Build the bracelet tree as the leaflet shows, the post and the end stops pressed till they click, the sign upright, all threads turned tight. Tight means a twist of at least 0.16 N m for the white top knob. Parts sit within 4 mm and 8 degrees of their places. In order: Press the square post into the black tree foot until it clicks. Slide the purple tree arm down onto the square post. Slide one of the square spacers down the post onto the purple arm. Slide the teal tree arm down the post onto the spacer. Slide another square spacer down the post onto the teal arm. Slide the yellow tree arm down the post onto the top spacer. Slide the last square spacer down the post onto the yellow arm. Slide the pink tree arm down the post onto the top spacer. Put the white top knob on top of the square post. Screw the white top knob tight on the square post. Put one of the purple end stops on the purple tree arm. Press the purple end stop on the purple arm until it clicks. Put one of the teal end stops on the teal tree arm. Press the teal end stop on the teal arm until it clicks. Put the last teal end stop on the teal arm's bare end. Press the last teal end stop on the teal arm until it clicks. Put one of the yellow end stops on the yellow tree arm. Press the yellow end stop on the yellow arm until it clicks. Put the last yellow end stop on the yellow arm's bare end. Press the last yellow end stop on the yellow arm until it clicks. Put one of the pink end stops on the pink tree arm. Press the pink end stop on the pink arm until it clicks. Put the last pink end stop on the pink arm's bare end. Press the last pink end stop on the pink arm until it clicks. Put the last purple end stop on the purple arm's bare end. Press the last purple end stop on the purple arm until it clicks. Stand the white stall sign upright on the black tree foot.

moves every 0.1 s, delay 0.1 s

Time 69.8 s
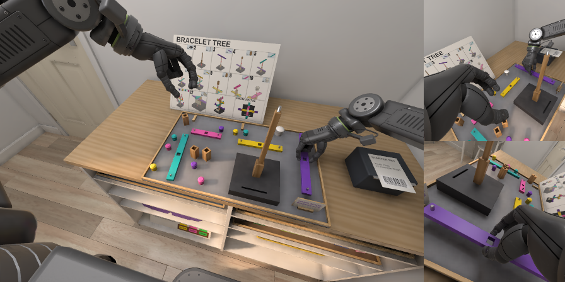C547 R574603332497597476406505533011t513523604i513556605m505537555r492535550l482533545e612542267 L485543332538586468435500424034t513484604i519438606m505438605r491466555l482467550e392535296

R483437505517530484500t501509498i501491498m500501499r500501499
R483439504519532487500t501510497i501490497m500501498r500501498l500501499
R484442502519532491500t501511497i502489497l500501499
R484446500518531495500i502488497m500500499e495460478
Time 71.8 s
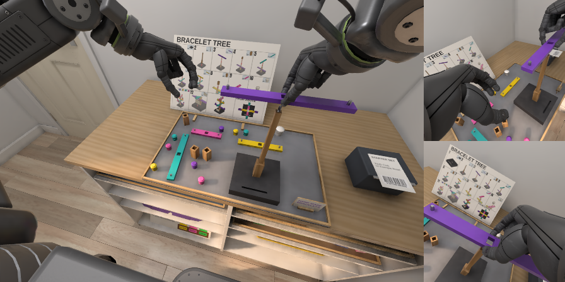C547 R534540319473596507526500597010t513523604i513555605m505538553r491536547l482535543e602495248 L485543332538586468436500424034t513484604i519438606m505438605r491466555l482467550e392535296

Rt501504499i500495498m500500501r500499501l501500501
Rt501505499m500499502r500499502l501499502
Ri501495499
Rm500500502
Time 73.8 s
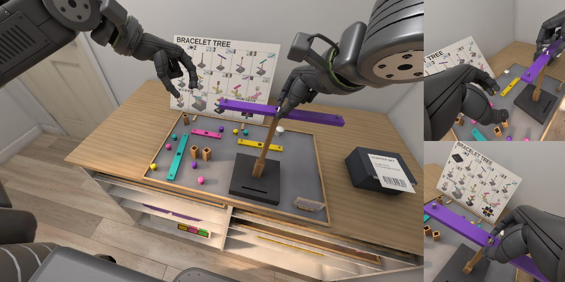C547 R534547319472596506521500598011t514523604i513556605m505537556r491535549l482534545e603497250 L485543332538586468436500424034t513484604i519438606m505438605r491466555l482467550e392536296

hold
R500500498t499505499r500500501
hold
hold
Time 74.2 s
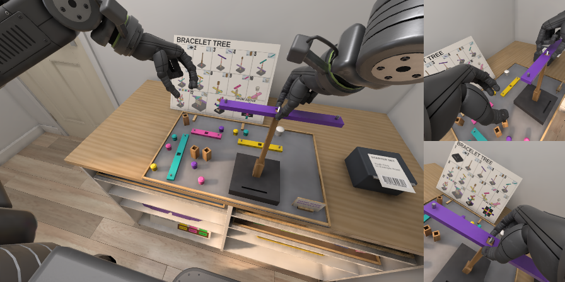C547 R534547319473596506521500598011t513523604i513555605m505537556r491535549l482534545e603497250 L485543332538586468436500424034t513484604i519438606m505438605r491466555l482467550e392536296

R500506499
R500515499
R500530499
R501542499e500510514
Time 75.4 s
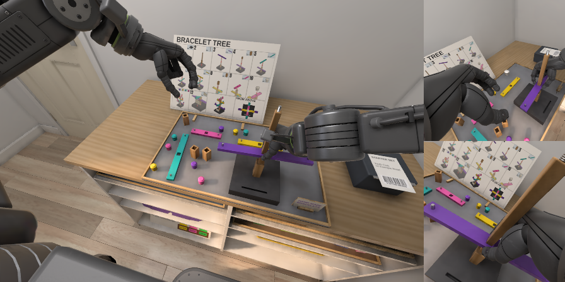C547 R534584319474596505522500598011t513522605i513555605m505537556r491535550l482534545e602510266 L485543332538586468436500424034t513484604i519438606m505438605r491466555l482467550e392535296

R500511498501507500500
R500506499500506500500t501504499i500497499
R500503499500504500500t500501500i500499500
Rt500499500i500501500
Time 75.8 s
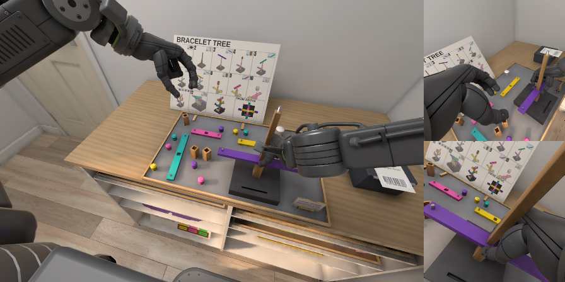C547 R534588319474596508528500596011t513522605i513555605m505537556r491535550l482534545e601512268 L485543332538586468436500424034t513484604i519438606m505438605r491466555l482467550e392535296

Rt500499500
Rt500498500i500502500
Rt500497500i500502500
Rt500495500i500505500m500500501r500500501l500500501
Rm500499504r500500502
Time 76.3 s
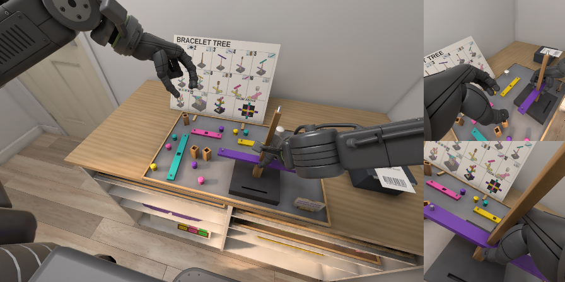C547 R534589319475596508530500595016t513519605i513558605m505537556r491535550l482534545e601512269 L485543332538586468436500424034t513484604i519438606m505438605r491466555l482467550e392536296

hold
Rt500499500i500502500m500500504r500500502l500500501
Rm500500503l500500501
Rr500500502l500500501
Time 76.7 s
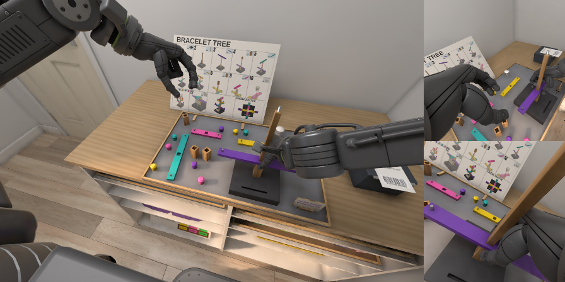C547 R534589319475596508530500595021t513516605i513562605m505537560r491535552l482534546e601512269 L485543332538586468436500424034t513484604i519438606m505438605r491466555l482467550e392536296

Rl500500501
Rm500500501l500500501
Rl500500501
Rr500499501l500500501
hold
Li501499500m500501500
Rr500499501l501500501 Lt499506501i499492501m499507497
Lt500516501i497483501m499519483
Lt500523499i496479499m500524467
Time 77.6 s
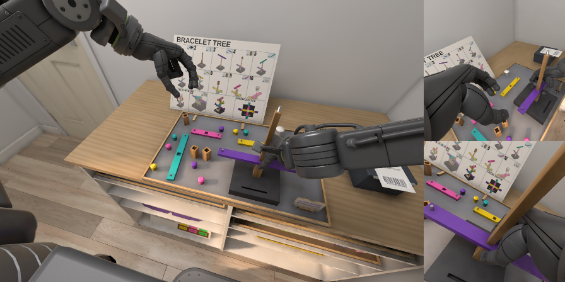C547 R534589319475596508530500595021t513516605i513563605m505536562r491534555l482534549e601512269 L485543332538586468436500424037t512487605i519432607m505443603r491466555l482467550e392536296

Rl500499501 Lt500520498i495482497m501516463
Li496490497m501506476
Lm500501491
Lm500500497
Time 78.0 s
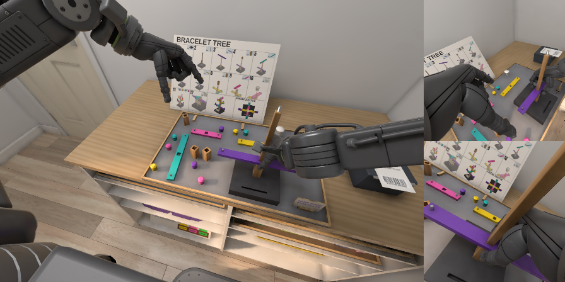C547 R534589319475596508530500595021t513516605i513563605m505536562r491534556l482533550e601512269 L485543332538586468436500424059t512509604i514412604m505463564r491466555l482467550e392536296

hold
R501497499 L500504500500499500500t500491501i499505501
R502492498 L499512502t500489501i499511501
R506481497500499500500t500501500i500499500 L496528507500498500500t500487501i499512501
R512468497500498501500 L493545513500497500500t500489500i500509500
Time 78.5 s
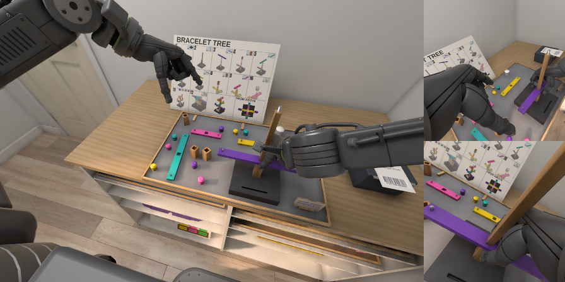C547 R534587319475596508530500595021t513516605i513563605m505536562r491534556l482533550e601511267 L485545333539586468436500423046t512501605i512421606m505463562r491466555l482467550e391537296

R523458497500495503500e524486458 L490561518500495500500t500489500i500509500
R537454499500492505500e534494444 L489571521500494500500t500488500i500510500
R547455500500489506500e542511439 L488575522500494500500t500491500i500509500
R553459501501487507500e543527441 L488576522501494500500t500498500i500503500
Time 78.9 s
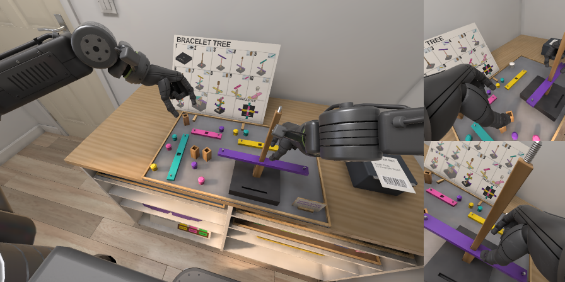C547 R540576319472596507526501597020t513516605i513562605m505536562r491534556l482533550e608508256 L483562338540586469439500420029t512489605i512431606m505463562r491466555l482467550e389542293

R554462502501486507500e537533448 L489571520501495501500t500499500i500505500
R554464502501485507500 L492565516501496501500i501506499
R554463502501485508500 L497551510t501489498i502515497m500500499r500500499l500500499
R556462502500484508500 L503536502500498500500t500498499i500502499m500500501r500500501l501500500
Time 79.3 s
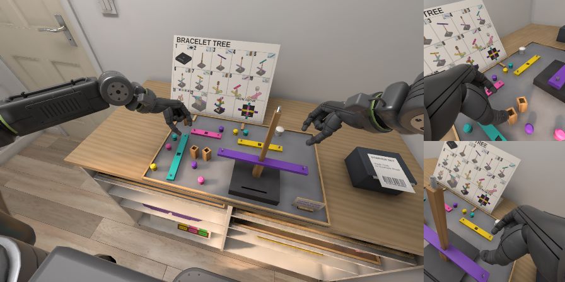C547 R557563320463593503511501599020t513516605i513562605m505536562r491534556l482533550e621517238 L479586346542586472444500417022t512485605i513438606m505463562r491466555l482467550e388548293

R557461502500484508500 L506520497i499496501m500500501
R556461502501483508500 L504509496t500504501i499493501r500500501l500500501
R549465502501485507500
R537473501501489506500
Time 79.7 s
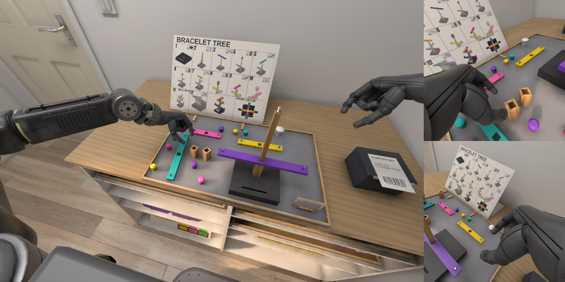C547 R576550321455589495493502600020t513516605i513562605m505536562r491534556l482533550e625525230 L480595346542586472445500416019t512483604i513439605m505463563r491466556l482467550e389551294

R523483500500493504500
R511491500
R504496499500498500500
hold
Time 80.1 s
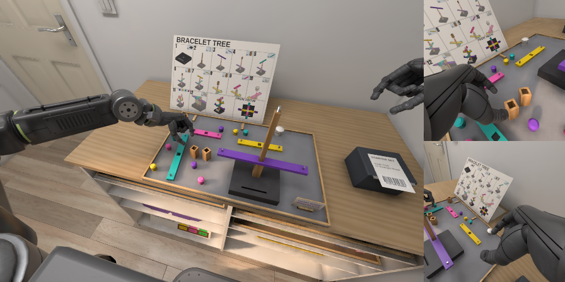C547 R586543321450586491483500599020t513516605i513562605m505536562r491534556l482533550e625526231 L480596346542586472445500416020t513484605i513438605m505463563r491466556l482467550e389551293

hold
hold
L502503498501500500500
L503507497
L507515495
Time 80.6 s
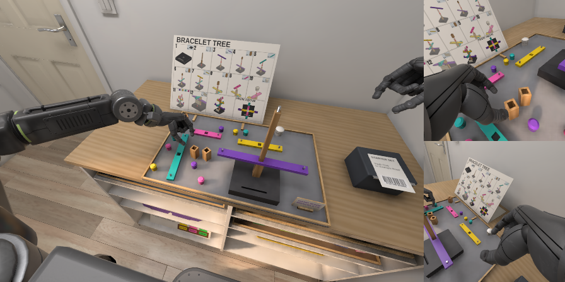C547 R586543321451587491482500598020t513516605i513562605m505536562r491534556l482533550e625526231 L480596346542586473445500416020t513484605i513438605m505463563r491466556l482467550e389551294

L509520493
L511523492
L510521492
L508517494
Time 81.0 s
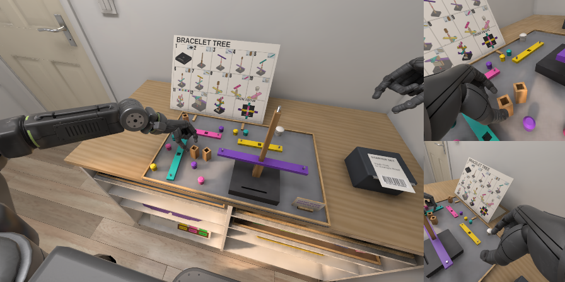C547 R586543321451587491482500598020t513516605i513562605m505536562r491534556l482533550e625526231 L483603344542586473445500416020t513484605i513438605m505463563r491466556l482467550e390553295

L505511496
hold
hold
L500500499
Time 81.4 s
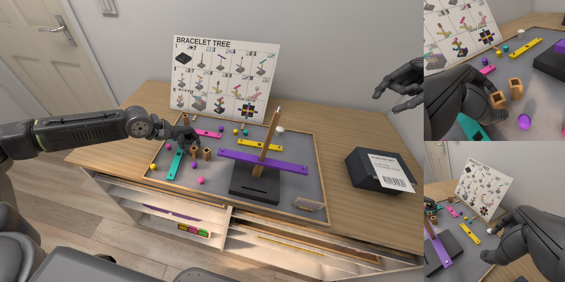C547 R586543321451587491482500598020t513516605i513562605m505536562r491534556l482533550e625526231 L485606343542587473445500416020t513484605i513438605m505463563r491466556l482467550e391554296

Lt500496500i500502500
Lt500494500i500504500
Lt500494500i500504500
Lt500494500i500504500
Lt500495500i500504500
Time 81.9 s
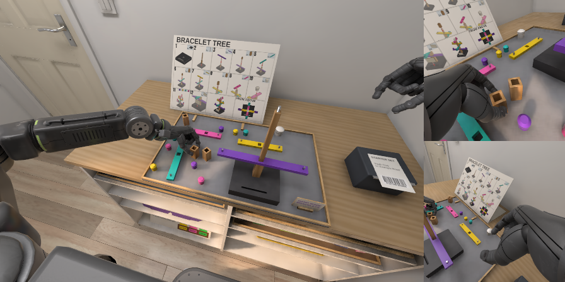C547 R586543321451587491482500598020t513516605i513562605m505536562r491534556l482533550e625526231 L485607343542587473445500416013t513478605i513442605m505463563r491466556l482467550e391554296

Lt500496500i500504500
Lt500499500i500501500
Lt500495498i500505499m500500499r500500499l501500499
Lt500490497i501509498m500500497r500500497l501500498
Lt501488496i502512497
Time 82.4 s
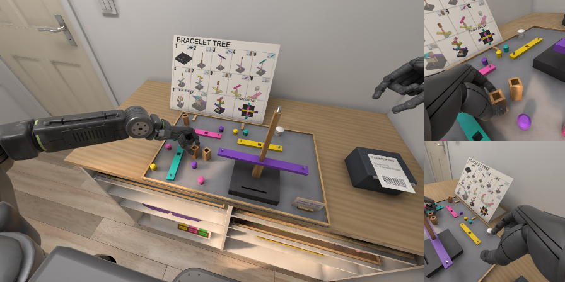C547 R586543321451587491482500598020t513516605i513562605m505536562r491534556l482533550e625526231 L485607343542587473445500416010t513475605i513443605m505463563r491466556l482467550e391554296

Lm500500497l501500498
Lt501488497i501512497m500500497r500500498l501500498
Lr500500498
Lm500500497r500500498l500500498
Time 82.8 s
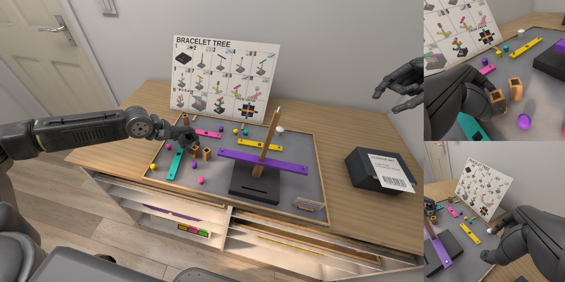C547 R586543321451587491482500598020t513516605i513562605m505536562r491534556l482533550e625526231 L485607343542587473445500416008t513474604i513444605m505463559r492466553l483467547e391554296

hold
Li502512496m500500497r500500498l500500498
hold
L499496499
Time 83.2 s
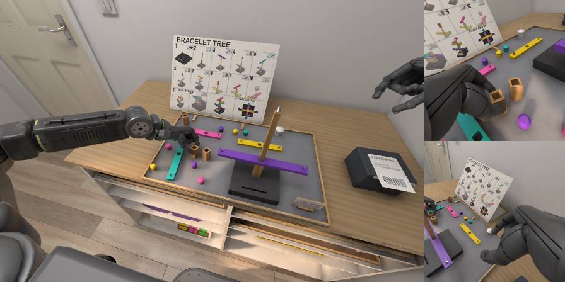C547 R586543321451587491482500598020t513516605i513562605m505536562r491534556l482533550e625526231 L485607343542587473445500416008t513474605i513445605m505463555r492467550l482467545e391554296

L499491499501500501500i502511497m500499498r500499498l500499499
L501480498
L504465498501502502500
L510450496501504502500e503483506
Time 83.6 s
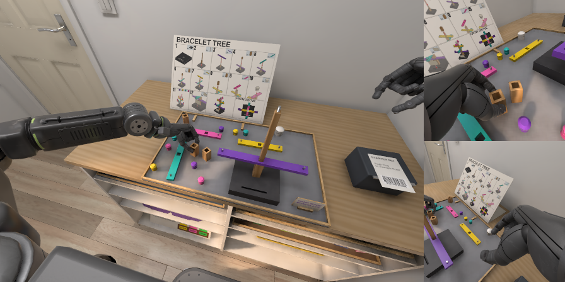C547 R586543321451587491482500598020t513516605i513562605m505536562r491534556l482533550e625526231 L485601343541587473445500416008t513474605i513445605m505462553r492466548l482466544e391553296

L518438494502507503500e508479512
Re499496500 L527433490503508503500r500499499l500499499e516477518
L535433485502509503500
L540436480502508502500
